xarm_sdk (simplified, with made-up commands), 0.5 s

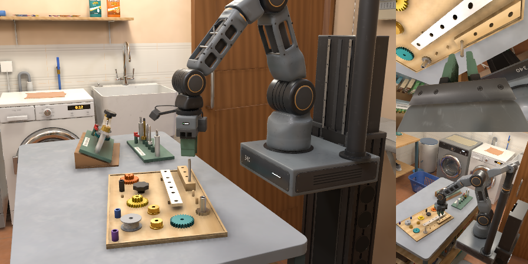R 423 56 121, 0 0 -100, -51 -86 0, 20. Base. Camera 804 1060 439, -36 -90 -24, -93 38 0
arm.set_servo_cartesian([423.2, 56.2, 120.5, 179.8, -0.2, -30.4])
arm.set_gripper_position(180)
base.move(0.0, 0.0, 0.0)

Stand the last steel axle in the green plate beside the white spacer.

arm.set_servo_cartesian([422.4, 56.1, 95.4, 179.8, -0.2, -30.4])
